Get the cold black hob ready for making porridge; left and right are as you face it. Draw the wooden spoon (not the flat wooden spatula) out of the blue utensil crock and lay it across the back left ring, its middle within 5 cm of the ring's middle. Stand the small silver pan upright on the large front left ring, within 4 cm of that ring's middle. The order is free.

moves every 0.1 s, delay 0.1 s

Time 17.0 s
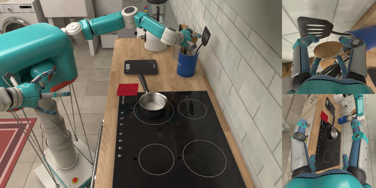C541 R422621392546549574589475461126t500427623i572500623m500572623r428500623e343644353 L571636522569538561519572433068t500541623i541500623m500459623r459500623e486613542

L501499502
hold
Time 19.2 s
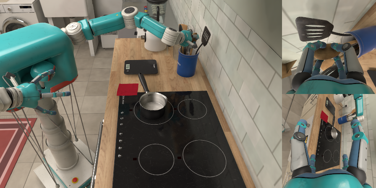C541 R422621392546549574589475461126t500427623i572500623m500572623r428500623e343644353 L572636522569538561519572433020t500515623i518500623m500482623r482500624e486613542

Lt500495500i495500500m500505500r506500500
Lt500495500i495500500m500505500r506500500
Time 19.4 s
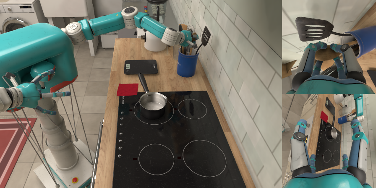C541 R422621392546549574589475461126t500427623i572500623m500572623r428500623e343644353 L572636522569538561519572433014t500512623i515500623m500485623r485500624e486613542

Li495500500m500505500r506500500
Lt500500499i494500500m500506500r501500499
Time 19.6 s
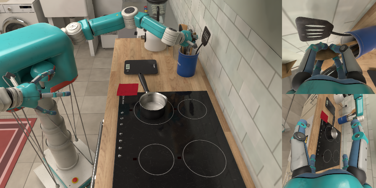C541 R422621392546549574589475461126t500427623i572500623m500572623r428500623e343644353 L572636522569538561519572433010t500511624i513500624m500487624r487500624e486613542

Lt500498499i496500499m500503499r504500498
Lt500486492i483500489m500517489r520500488
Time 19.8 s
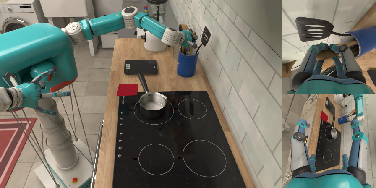C541 R422621392546549574589475461126t500427623i572500623m500572623r428500623e343644353 L572636522569538561519572433009t500511624i511500624m500488624r487500625e486613542

Lt500476485i471500477m500529477r533500476
Lt500472479i466500468m500535468r537500467
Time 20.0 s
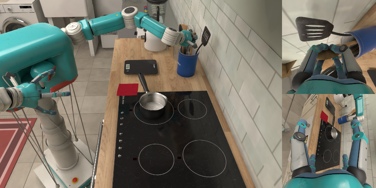C541 R422621392546549574589475461126t500427623i572500623m500572623r428500623e343644353 L572636522569538561519572433006t500510623i510500623m500490623r490500623e486613542

Li467500470m500533470r536500468
Lt500474480i468500471m500533471r535500469
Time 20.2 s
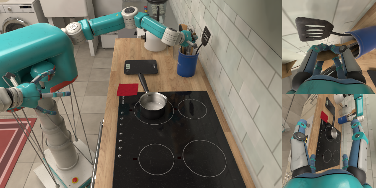C541 R422621392546549574589475461126t500427623i572500623m500572623r428500623e343644353 L572636522569538561519572433004t500508623i509500622m500491622r490500623e486613542

L499497501
L499496501
L499491500
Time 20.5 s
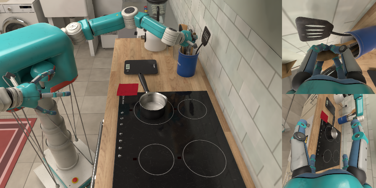C541 R422621392546549574589475461126t500427623i572500623m500572623r428500623e343644353 L572636522569538561519572433004t500508623i509500622m500491622r490500623e486613542

L499484499
L499474497
